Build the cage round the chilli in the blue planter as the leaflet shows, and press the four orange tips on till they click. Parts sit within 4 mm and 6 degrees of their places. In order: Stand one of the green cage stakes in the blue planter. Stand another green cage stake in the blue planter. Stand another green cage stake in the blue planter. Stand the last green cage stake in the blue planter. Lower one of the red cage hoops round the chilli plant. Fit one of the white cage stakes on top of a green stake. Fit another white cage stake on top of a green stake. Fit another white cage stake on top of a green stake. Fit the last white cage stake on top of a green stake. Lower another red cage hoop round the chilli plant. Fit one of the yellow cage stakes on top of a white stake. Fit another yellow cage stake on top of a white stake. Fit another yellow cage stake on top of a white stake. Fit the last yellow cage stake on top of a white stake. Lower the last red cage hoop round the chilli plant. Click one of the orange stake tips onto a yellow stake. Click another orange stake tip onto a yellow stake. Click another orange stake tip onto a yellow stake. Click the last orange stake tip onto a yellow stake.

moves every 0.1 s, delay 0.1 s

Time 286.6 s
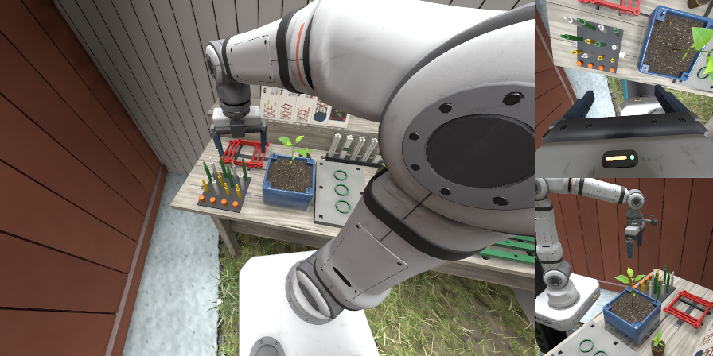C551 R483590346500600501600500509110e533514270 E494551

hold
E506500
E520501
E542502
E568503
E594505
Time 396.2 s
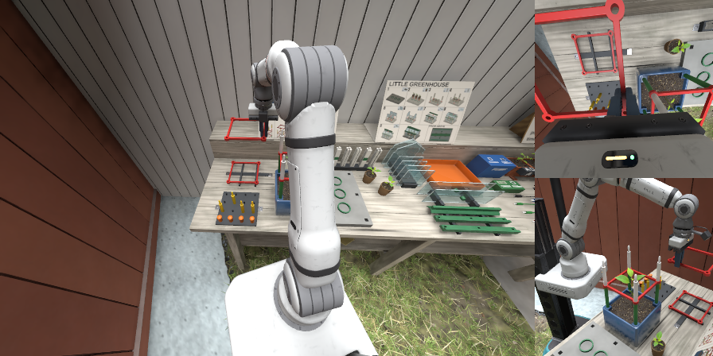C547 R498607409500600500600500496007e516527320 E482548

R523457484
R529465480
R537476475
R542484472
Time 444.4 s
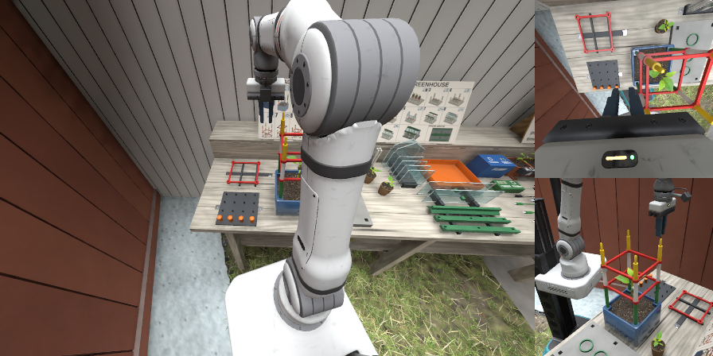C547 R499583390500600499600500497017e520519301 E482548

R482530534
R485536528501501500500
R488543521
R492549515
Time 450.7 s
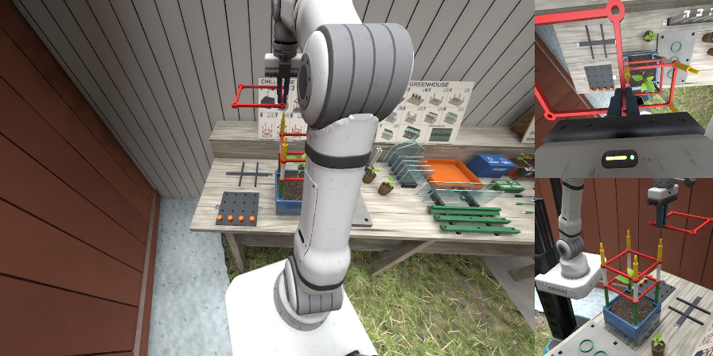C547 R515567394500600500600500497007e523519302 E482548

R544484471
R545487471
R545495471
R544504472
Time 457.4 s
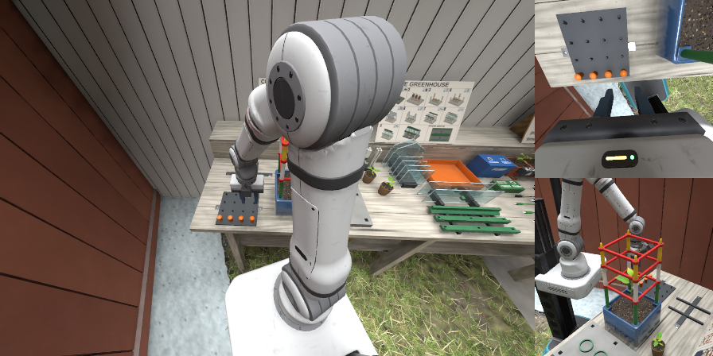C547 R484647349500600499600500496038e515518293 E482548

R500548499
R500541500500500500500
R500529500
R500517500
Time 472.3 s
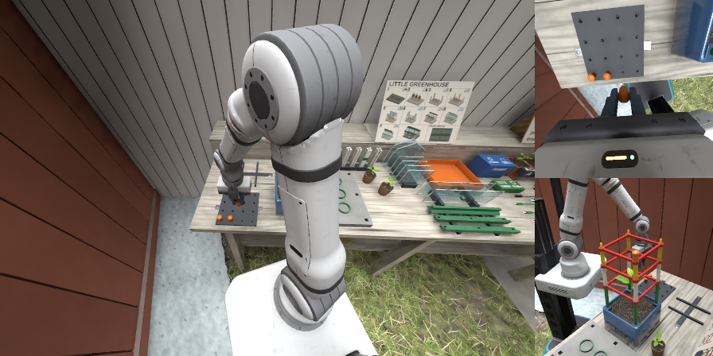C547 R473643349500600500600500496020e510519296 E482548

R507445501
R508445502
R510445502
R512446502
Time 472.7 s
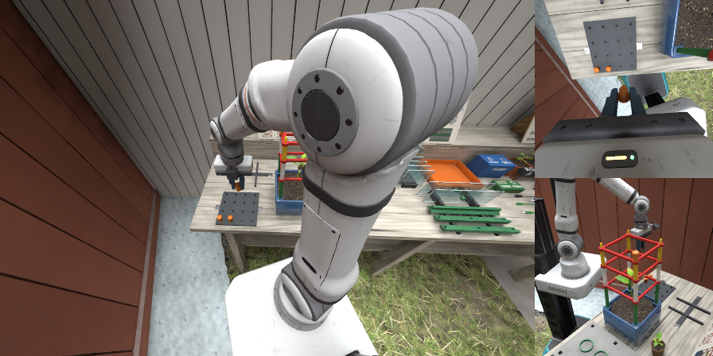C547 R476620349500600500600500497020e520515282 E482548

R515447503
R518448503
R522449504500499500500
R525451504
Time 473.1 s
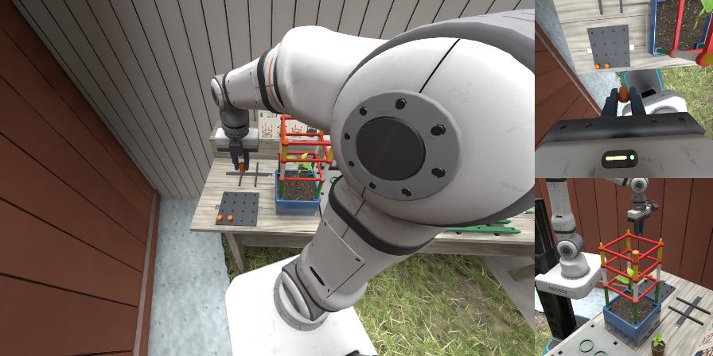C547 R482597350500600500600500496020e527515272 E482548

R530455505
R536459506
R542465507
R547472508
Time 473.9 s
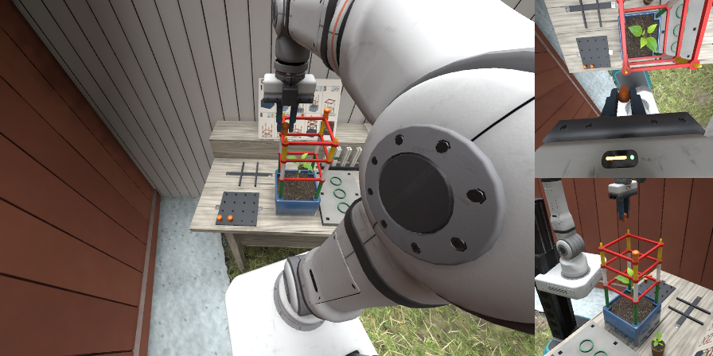C547 R516567354499600500600501497020e527516263 E482548

R556491509
R556494509500499499500
R552501508
R545508507
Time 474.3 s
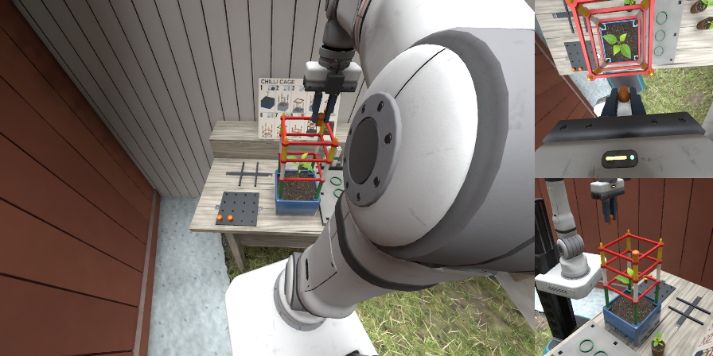C547 R539563357500600500600500498020e525515267 E482548

R530514505
R515515503
R505510501
R501504501
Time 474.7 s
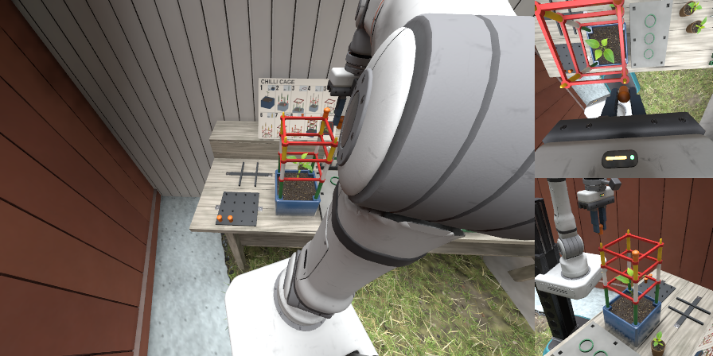C547 R552567359500600500600500498020e525515271 E482548

hold
hold
R500507500
R500515500
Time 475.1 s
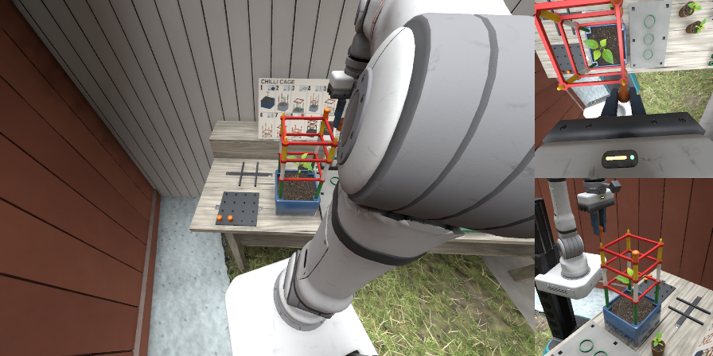C547 R552568359501600500600499498020e525515271 E482548

R500518500
R500517500
R500515500
R500513500
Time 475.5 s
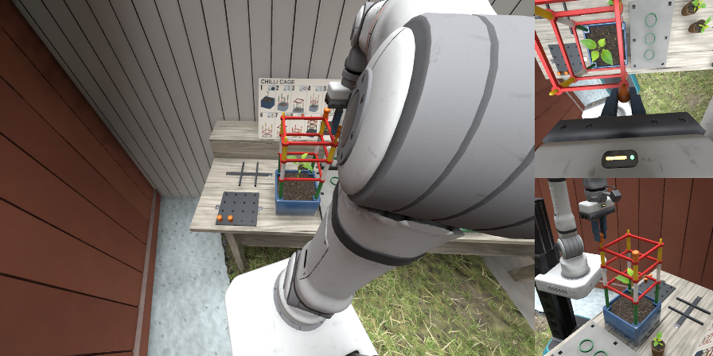C547 R552575359501600500600499498020e525515271 E482548

R500511500
R500509500
R500508500
R500509500
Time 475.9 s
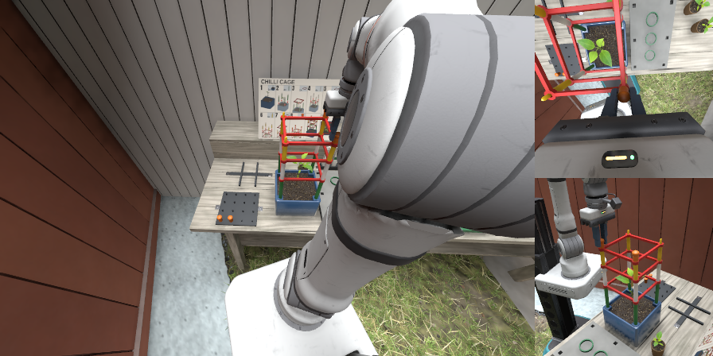C547 R552579360501600500600499498020e525515271 E482548

R500509500
hold
R500509501
hold
R500508501
R500505500
R500502500499500501518
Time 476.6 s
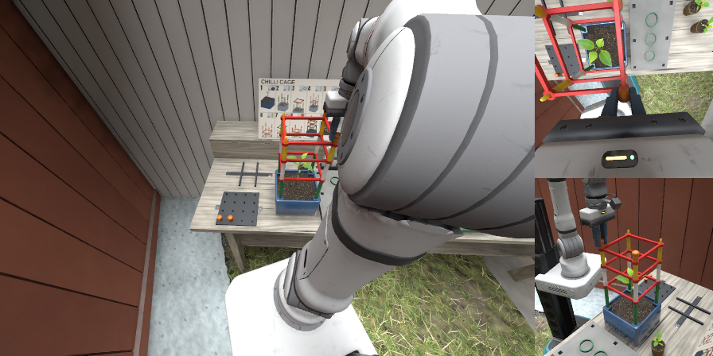C547 R552579360501600500600499498020e525515271 E482548

hold
hold
R500500500
hold
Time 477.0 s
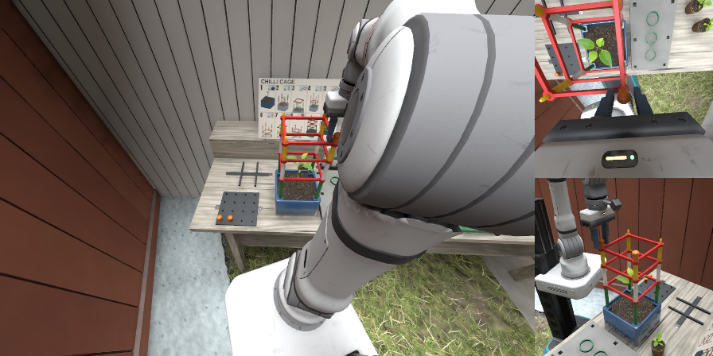C547 R552580359500600500600500498038e525515271 E482548

hold
R500499500
R500492500
R499483500
R495473500
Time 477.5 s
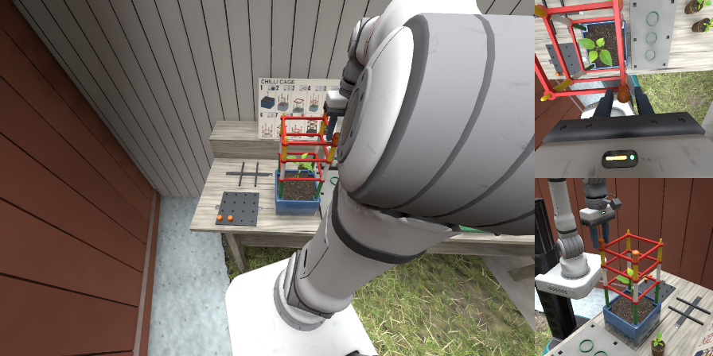C547 R552578359500600500600500498038e525515271 E482548

R488467499
R474471497
R460480495
R450492494
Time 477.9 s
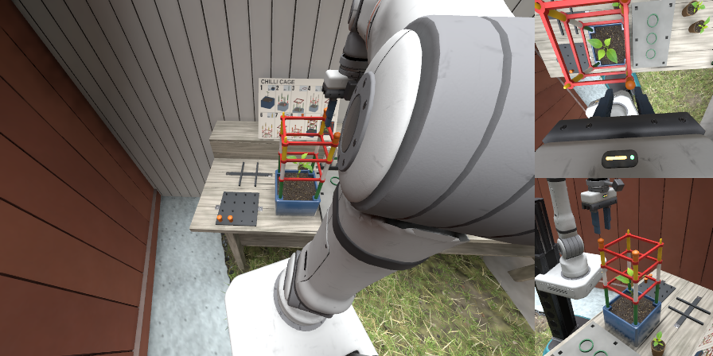C547 R547566359500600500600500498038e525515269 E482548

R446500494500501500500
R446506494
R446510494
R446513494
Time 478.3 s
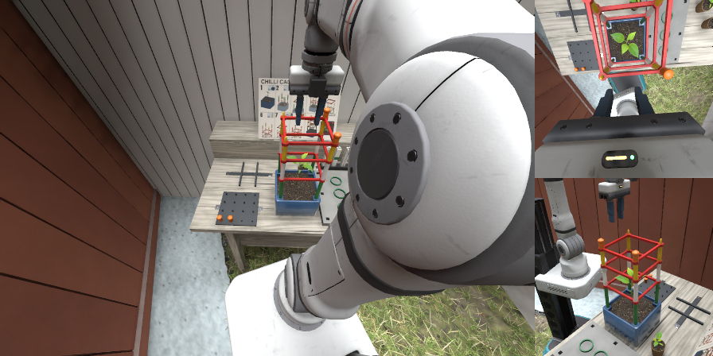C547 R525565357501600500600499497038e526515264 E482548

R446514494
R447516494
R448518494
R450523494
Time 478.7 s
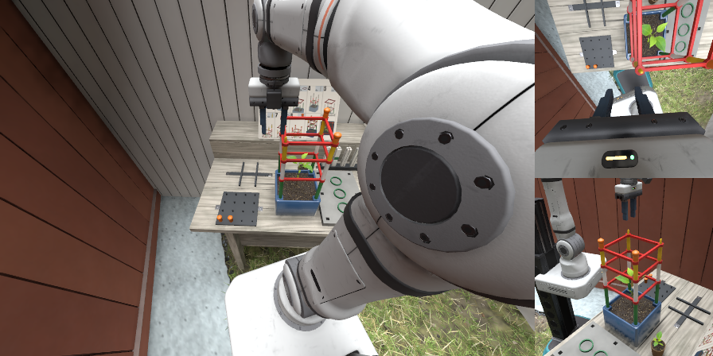C547 R502571354501600500600499497038e528515265 E482548

R453529495
R457535495
R462541495
R467545496500501500500
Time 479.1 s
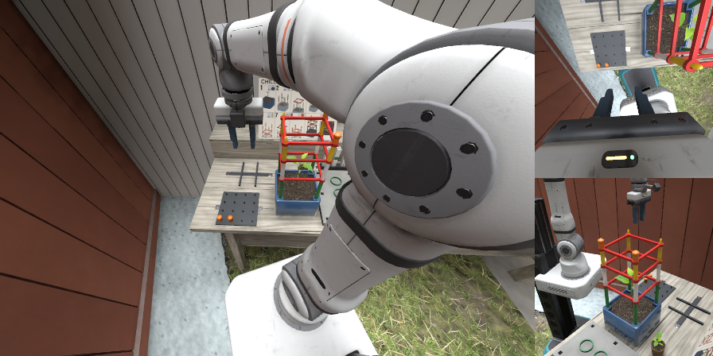C547 R482582352501600500600499497038e527515271 E482548

R471548497
R475550498
R480552498
R484553498
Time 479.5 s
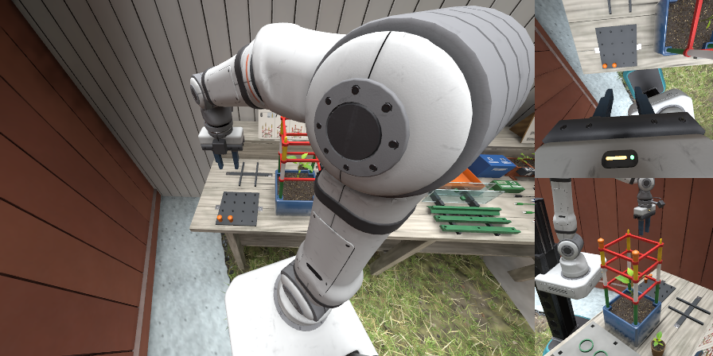C547 R470602350501600500600499497038e521515279 E482548

R486554498
R488554498
R490554498
R493554498
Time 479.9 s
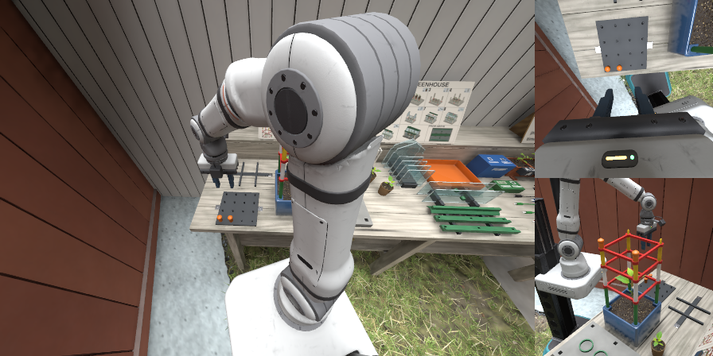C547 R463624350501600500600499497038e513517289 E482548

R494555499
R496555499
R497554499500501501500
R498550499
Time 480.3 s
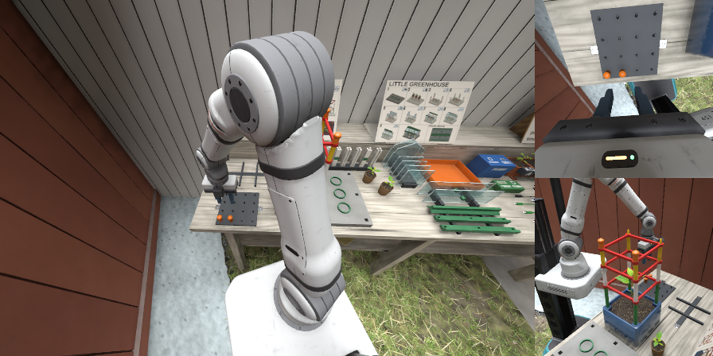C547 R460648349501600500600499497038e502522301 E482548

R499544500
R500533500
R500521500
R500509500501500500500
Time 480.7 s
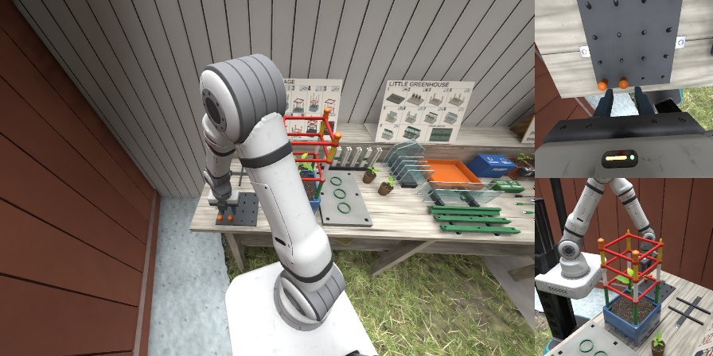C548 R460667349500600499600500496038e492529313 E482548

hold
hold
R500500500
R500501500
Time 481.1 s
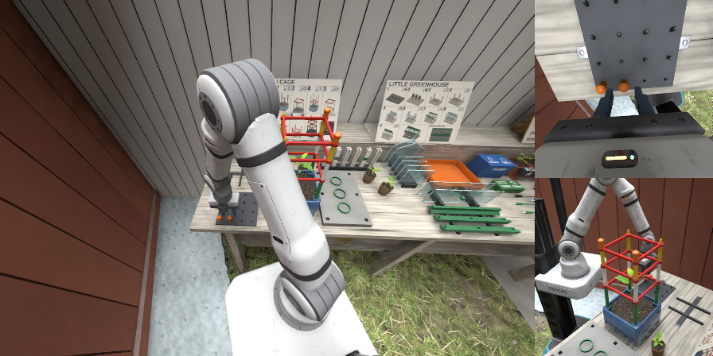C547 R460669349500600500600500496038e490531314 E482548

R500505500
R500510499
R500516499
R500519499
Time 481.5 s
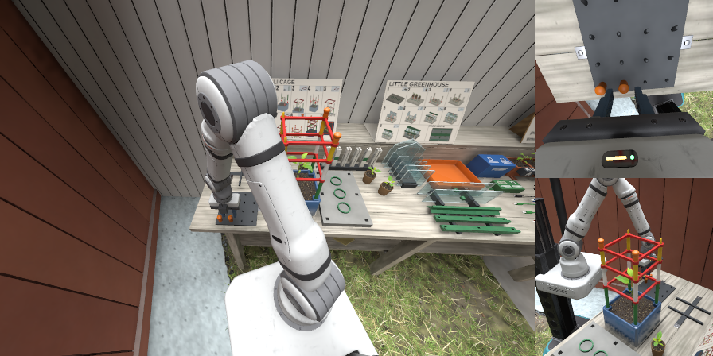C547 R459672349500600500600500496038e489532315 E482548

R500517500
R500512500
R500506500
hold
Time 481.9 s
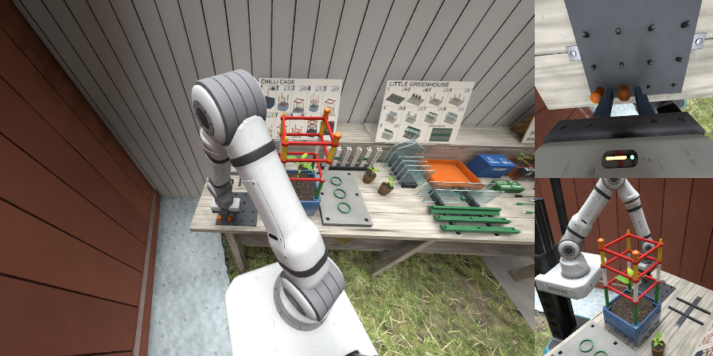C547 R459679349500600500600500496038e485536320 E482548

hold
R500500500500500500462
hold
hold
hold
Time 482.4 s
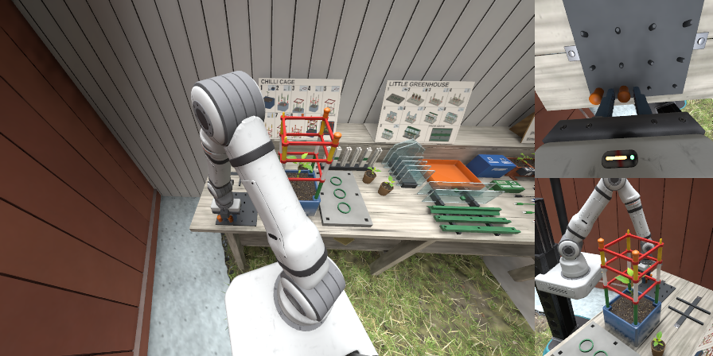C547 R459679349500600500600500496029e485536320 E482548

hold
hold
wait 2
R500491500
R500481500
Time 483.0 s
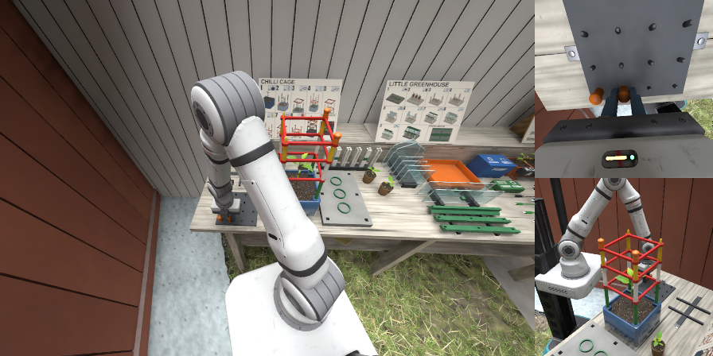C547 R459679349500600500600500496020e486535319 E482548

R501469500
R501459501
R501451501
R502447502
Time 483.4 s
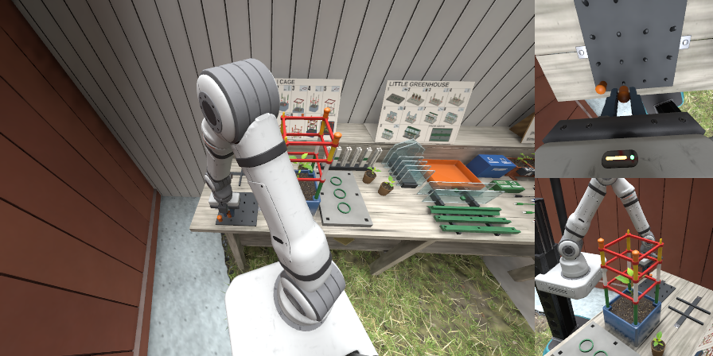C548 R460667349500600500600500496020e492529312 E482548

R503445503
R505445505
R507446507
R509446508
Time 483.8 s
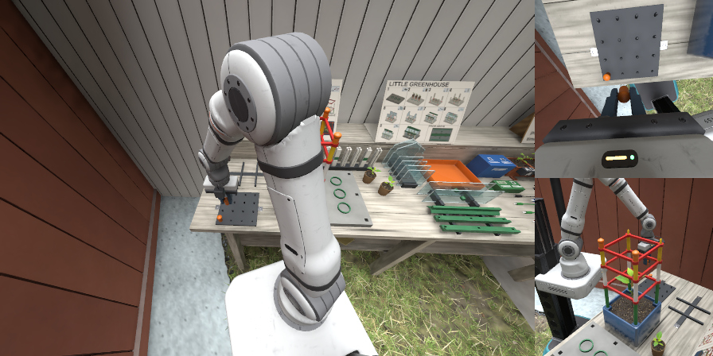C547 R461644351500600501600500496020e504521299 E482548

R510447510
R512447511500499500500
R515449514
R517450516
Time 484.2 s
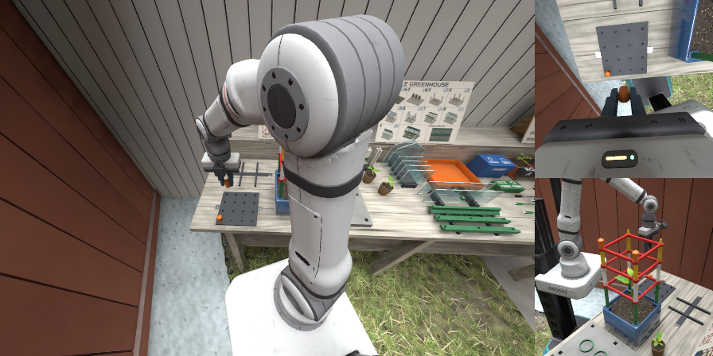C547 R466621354500600500600500496020e514517289 E482548

R519452518
R522454520
R525457522
R527459525
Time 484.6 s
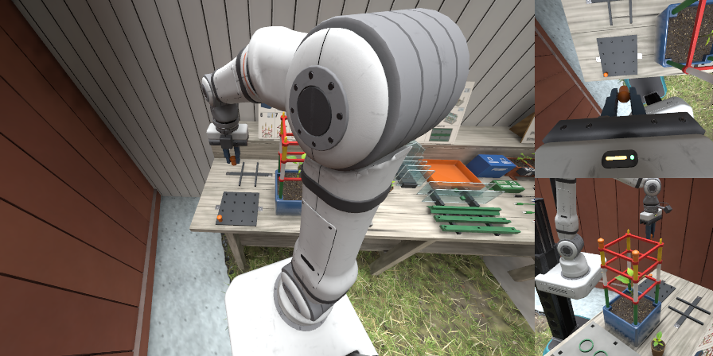C547 R474600362500600500600500497020e519516285 E482548

R529461527
R531464528
R533466529
R533467529500499499500
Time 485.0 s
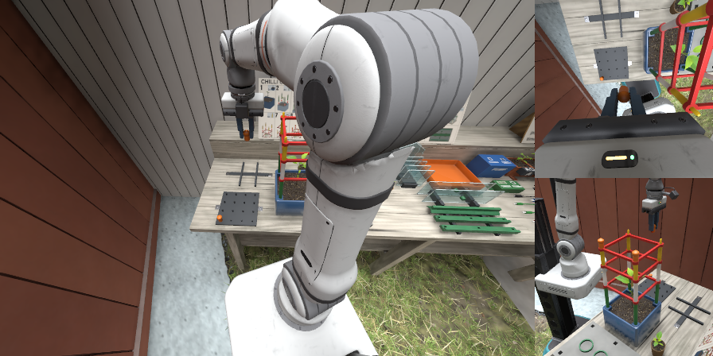C547 R486583372500600500600500496020e521516287 E482548

R534468530
R534470531500500500500
R535473532
R536478531
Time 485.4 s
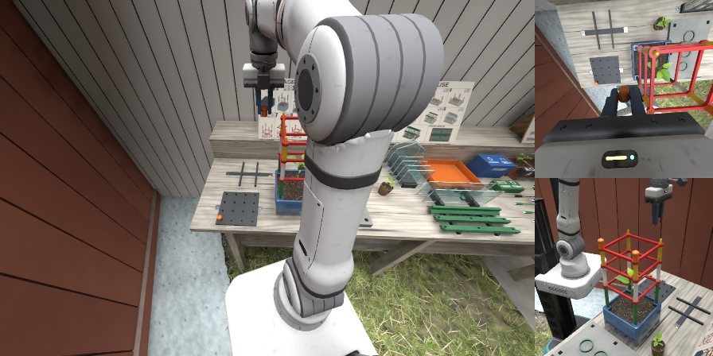C547 R501569385500600500600500497020e521517295 E482548

R531490527
R525502522
R515512513
R507515506
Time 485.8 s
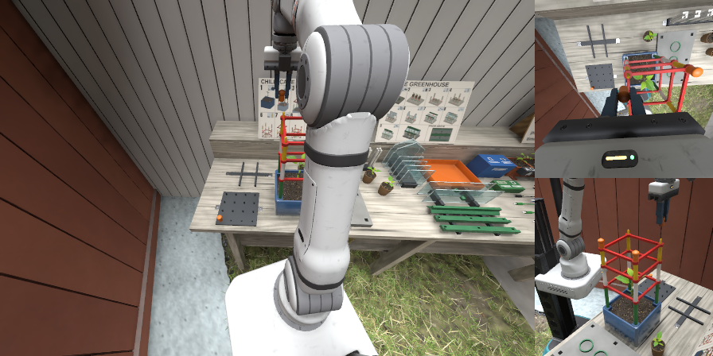C547 R514564396500600500600500497020e523520305 E482548

R501510501
hold
hold
hold
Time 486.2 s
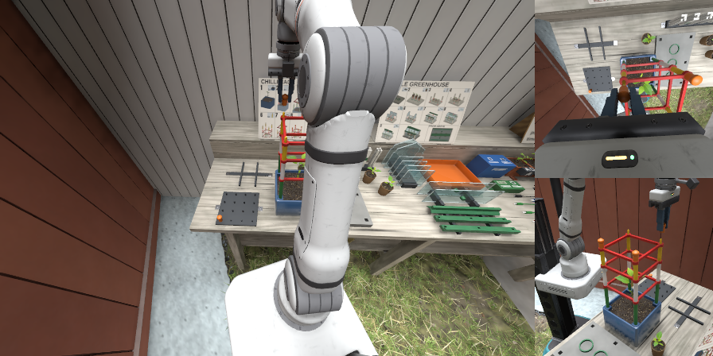C547 R516568398500600500600500497020e523520306 E482548

R500507499
R500515498
R500518499
R500517499
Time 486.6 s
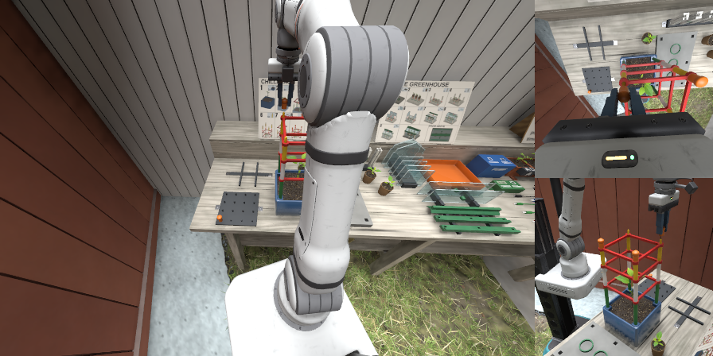C547 R516572397500600500600500497020e523520306 E482548

R500515499
R500512500
R500510500
R500510500
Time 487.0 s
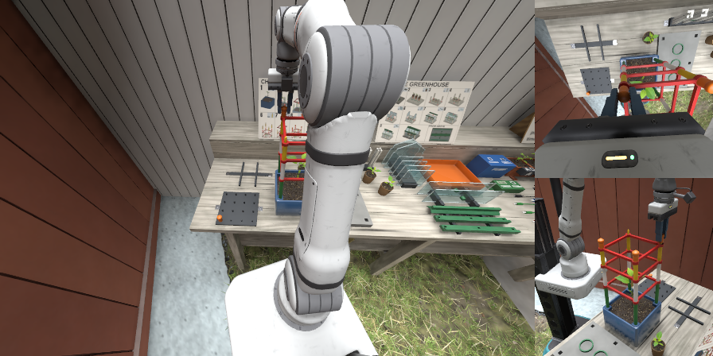C547 R516578397500600500600500497020e523520305 E482548

R500508500
R500510500
hold
hold
